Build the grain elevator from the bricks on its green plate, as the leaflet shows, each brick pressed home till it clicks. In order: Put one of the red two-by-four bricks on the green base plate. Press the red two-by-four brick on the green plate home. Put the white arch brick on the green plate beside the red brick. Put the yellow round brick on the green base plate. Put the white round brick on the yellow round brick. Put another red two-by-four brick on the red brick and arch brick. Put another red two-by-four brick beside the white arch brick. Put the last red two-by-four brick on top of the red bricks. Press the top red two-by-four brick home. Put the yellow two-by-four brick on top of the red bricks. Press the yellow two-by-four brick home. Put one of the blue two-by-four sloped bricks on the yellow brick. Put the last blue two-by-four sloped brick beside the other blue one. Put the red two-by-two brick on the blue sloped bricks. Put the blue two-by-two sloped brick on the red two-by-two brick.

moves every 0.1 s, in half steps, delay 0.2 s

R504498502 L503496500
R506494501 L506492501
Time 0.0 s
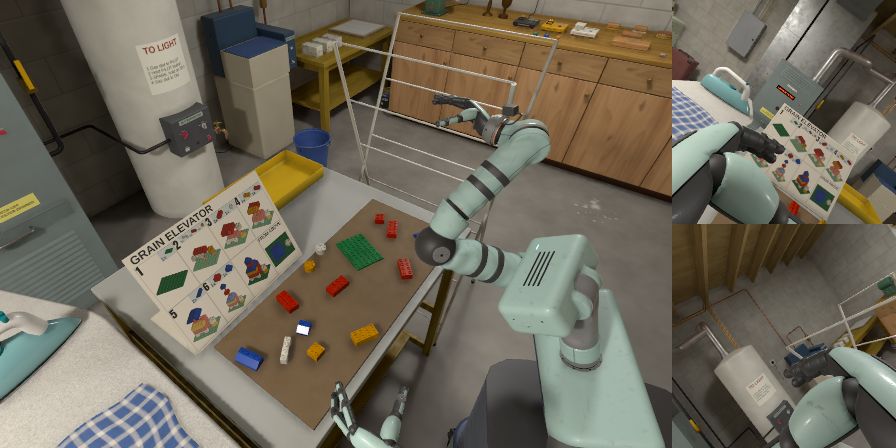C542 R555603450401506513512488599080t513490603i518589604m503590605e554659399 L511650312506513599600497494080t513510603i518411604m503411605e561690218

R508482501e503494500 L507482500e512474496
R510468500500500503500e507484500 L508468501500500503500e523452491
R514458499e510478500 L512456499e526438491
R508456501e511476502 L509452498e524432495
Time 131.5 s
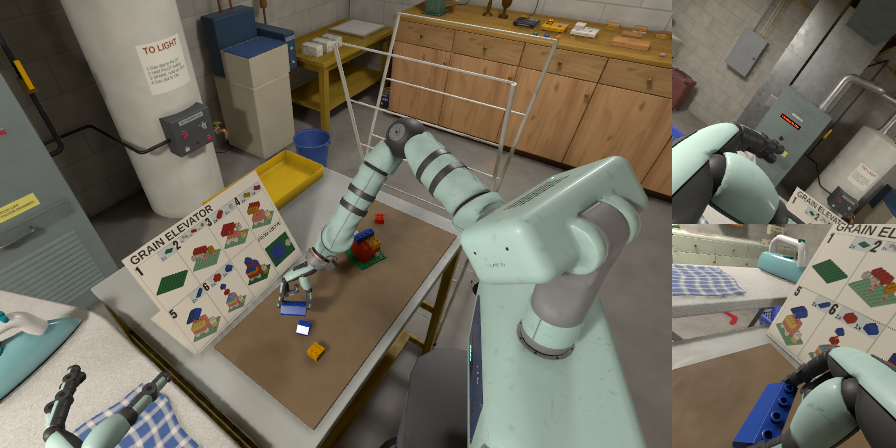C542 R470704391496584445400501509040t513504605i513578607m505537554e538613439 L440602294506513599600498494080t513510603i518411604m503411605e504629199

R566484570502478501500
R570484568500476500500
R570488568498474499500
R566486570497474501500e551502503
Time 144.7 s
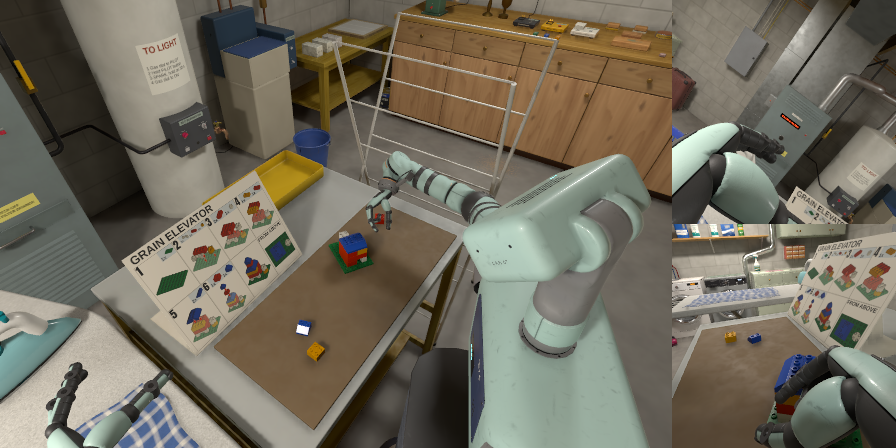C542 R531697456519564425403499475017t513519605i513560606m505537562e592669442 L440602294506514599600497494080t513510603i518411604m503411605e504629199

R543480526472548498500e540526472
R543480529474550502500
R541484532481550504500
R541490537485552504500
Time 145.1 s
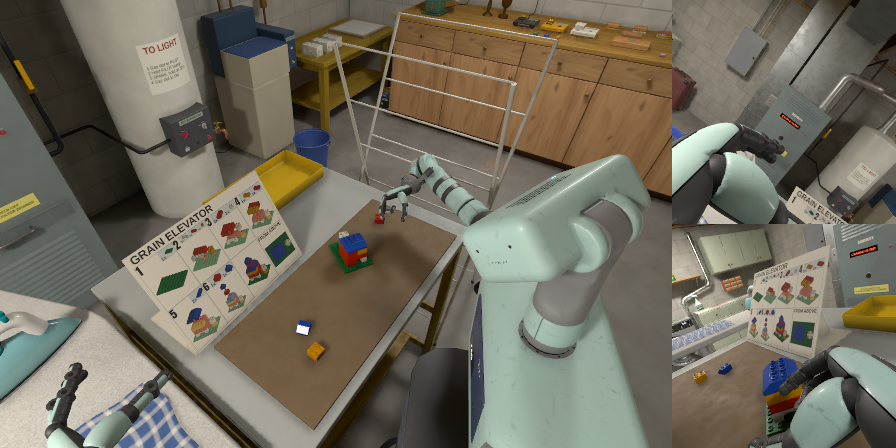C542 R539692462489545411401500513030t512510605i513569606m505537562e598679435 L440602294506513599600497494080t513510603i518411604m503411605e503629199

R538496537487554506500
R534504539489554505500e515538455
R526512541496554502500e502542453
R518520541500556500500
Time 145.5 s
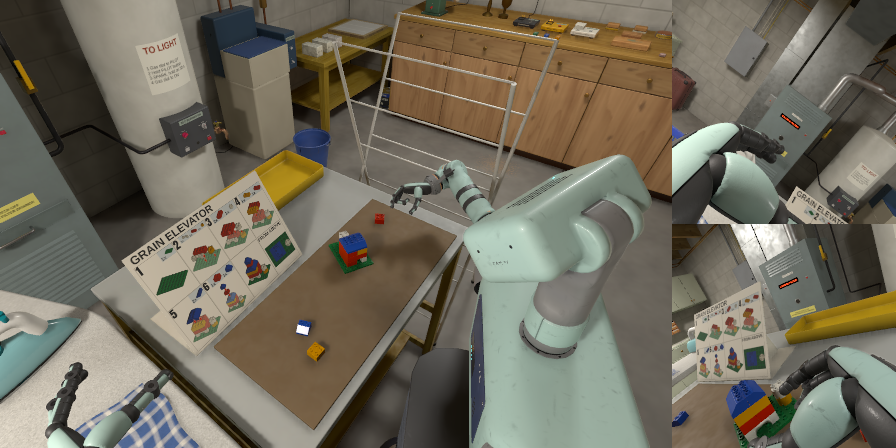C542 R547691471452534419414500552031t512509605i513569606m505537562e607685426 L440602294506513599600498494080t513510603i518411604m503411605e503629199

R512526537501556498500
R505530532503556495500
R497532529507554490500e468546443
R492534526507554486500
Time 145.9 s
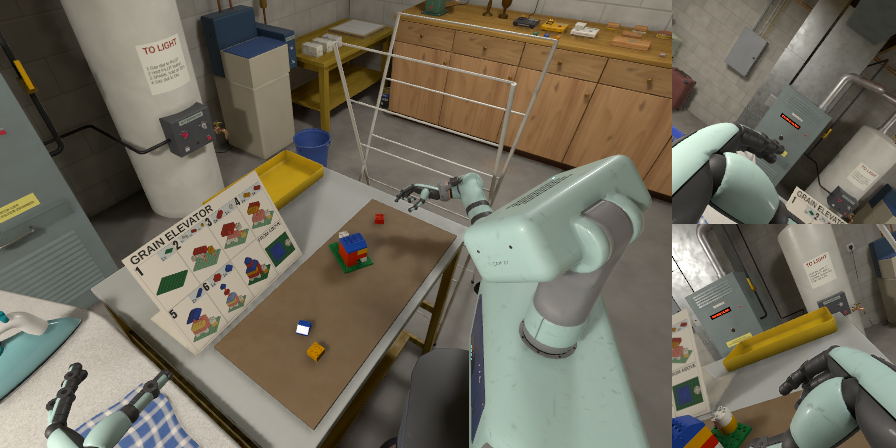C542 R549696481422534447444501583031t513509605i513569606m505537562e607694416 L440602294506513599600497494080t513510603i518411604m503411605e503630199

R487536523507552483500
R483536518506550480500
R482530512504544479500e448528456
R483522508501536481500e447520467
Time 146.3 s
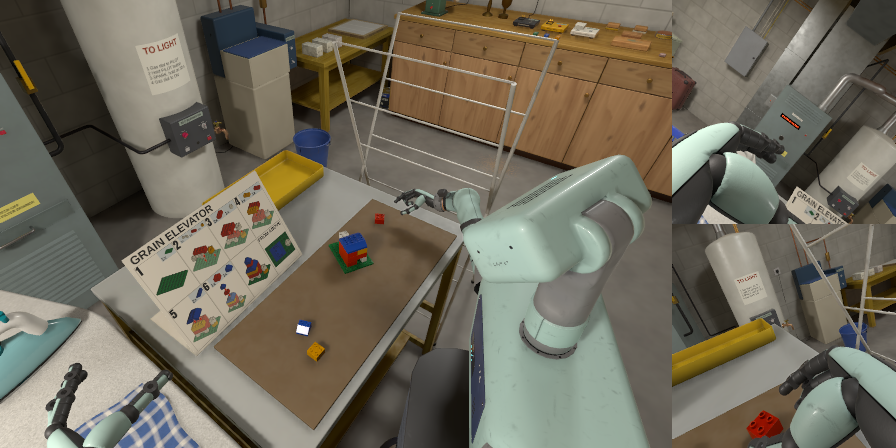C542 R547705488412545483482501598031t513509605i513569606m505537562e600703403 L440602294506513599600497494080t513510603i518411604m503411605e503629199

R487516506500526486500
R492510502501516491500
R496504499501508496500
hold
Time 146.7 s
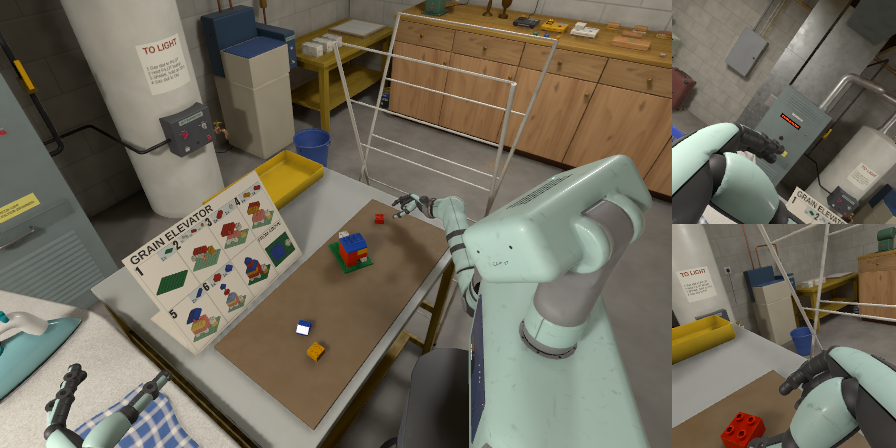C542 R544711491417556505507501600031t513509605i513569606m505537562e590708396 L440602294506513599600497494080t513510603i518411604m503411605e503629199

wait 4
R500498500
hold
hold
hold
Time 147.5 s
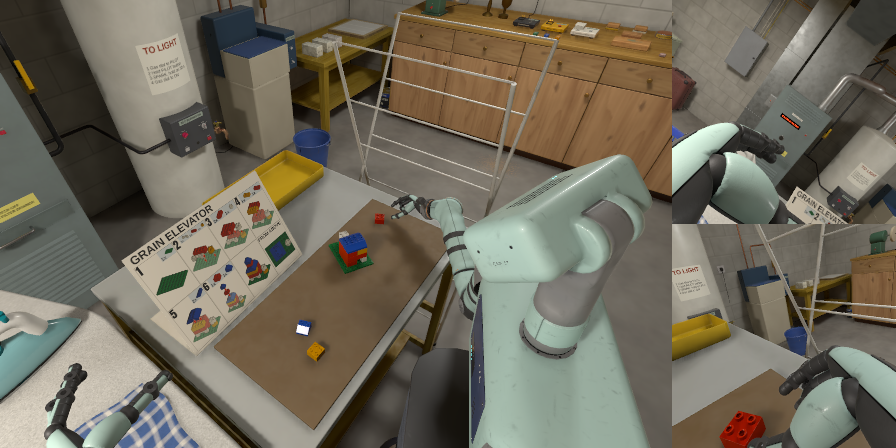C542 R544711491418557507509501600031t513509605i513569606m505537562e588708395 L440602294506513599600497494080t513510603i518411604m503411605e503629199

R496504499
R487512498501502498500
R475520498501504498500
R468524498500506500500
R468524498
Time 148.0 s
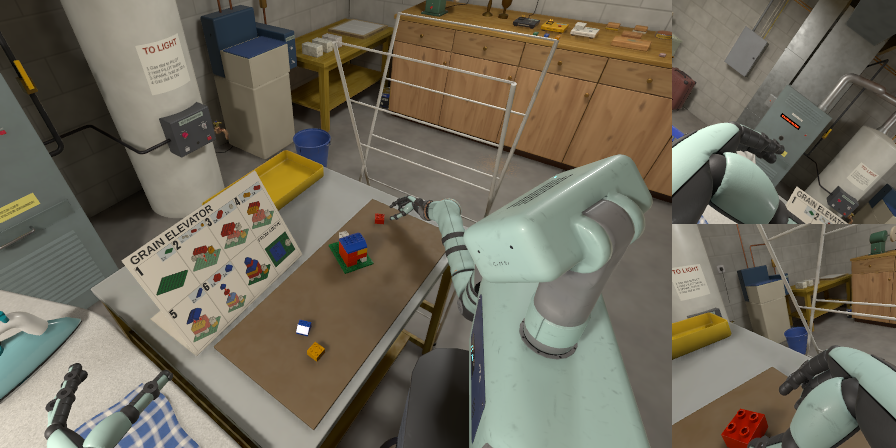C542 R542713491419558507509500600031t513509605i513569606m505537562e586708394 L440602294506513599600497494080t513510603i518411604m503411605e503629199

R473518501500502500500t500504500i500497500
R482512502t500506500i500495500
R490506501
Rt500505500i500495500
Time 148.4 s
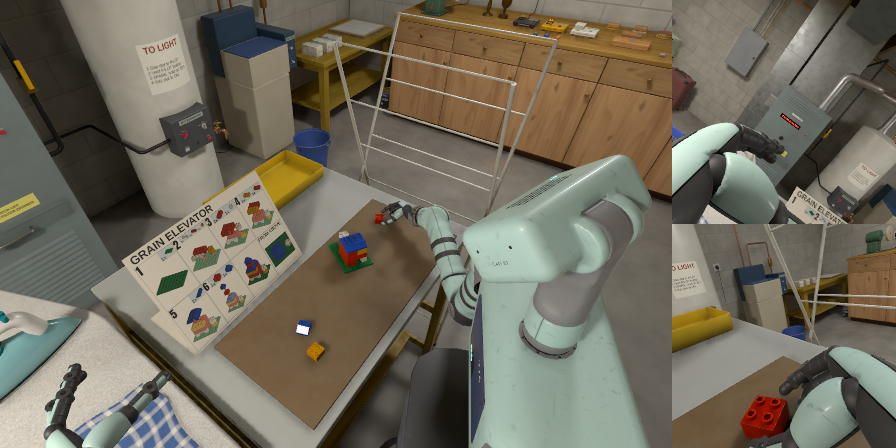C542 R535718491419558510512500599030t513510605i513568606m505537562e580709392 L440602294506513599600497494080t513510603i518411604m503411605e503629199

R500498500t500504500i500494500
Rt500504500i500494500
Rt500504500i500494500
R503498499t500504500i500494500
